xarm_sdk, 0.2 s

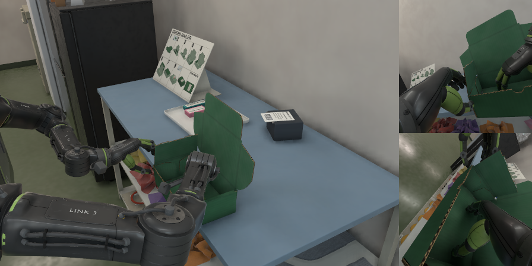R 547 -21 775, 25 -1 -97, 9 100 2, 96, tips 16 -12 122, 21 104 124, 4 107 125, -12 106 122, -28 103 103. L 461 128 846, 69 -12 -71, -71 -29 -64, 42, tips 15 -18 124, 20 -76 125, 4 -75 125, -13 -76 122, -28 -78 109. Base. Camera 190 -745 1437, 39 78 -48, 88 -47 -3
right.set_servo_cartesian([546.6, -21.2, 774.8, 179.1, 14.5, 174.5])
right.set_gripper_position(850)
right.move_thumb(15.5, -11.6, 122.4)
right.move_index(21.0, 104.0, 124.4)
right.move_middle(4.5, 106.9, 125.4)
right.move_ring(-12.2, 106.3, 121.8)
right.move_little(-27.8, 102.9, 103.0)
left.set_servo_cartesian([461.4, 128.1, 846.4, -137.8, -16.4, -82.3])
left.set_gripper_position(373)
left.move_thumb(14.8, -18.4, 124.0)
left.move_index(20.5, -76.4, 125.2)
left.move_middle(4.0, -74.8, 125.1)
left.move_ring(-12.7, -75.7, 121.7)
left.move_little(-27.7, -77.7, 109.2)
base.move(0.0, 0.0, 0.0)

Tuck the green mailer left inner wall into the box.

right.set_servo_cartesian([544.8, -26.1, 757.9, 181.5, 14.0, 174.9])
right.set_gripper_position(773)
right.move_thumb(18.5, -8.0, 123.3)
right.move_index(22.2, 90.7, 127.4)
right.move_middle(4.4, 106.7, 125.5)
right.move_ring(-12.2, 106.2, 121.9)
right.move_little(-27.8, 103.9, 102.4)
left.set_servo_cartesian([468.9, 123.2, 845.1, -136.8, -13.0, -83.5])
left.set_gripper_position(227)
left.move_thumb(15.8, -33.4, 121.0)
left.move_index(20.5, -70.4, 124.2)
left.move_middle(4.0, -70.8, 124.1)
left.move_ring(-12.7, -75.2, 121.7)
left.move_little(-27.7, -77.3, 109.2)
